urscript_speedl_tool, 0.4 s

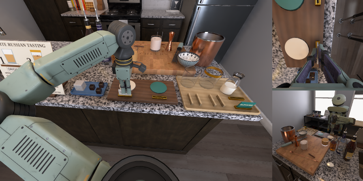R -46 363 369, 0 100 0, -9 0 -100, 3. Base. Head 5 45. Camera 428, 0 71 71, 100 0 0

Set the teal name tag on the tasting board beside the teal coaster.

speedl(in_tool([0.000, 0.000, 0.000, 0.00, 0.00, 0.00]), a=5)
rq_move(208)
set_base([0.000, 0.000, 0.000])
set_head([0.00, 0.00])
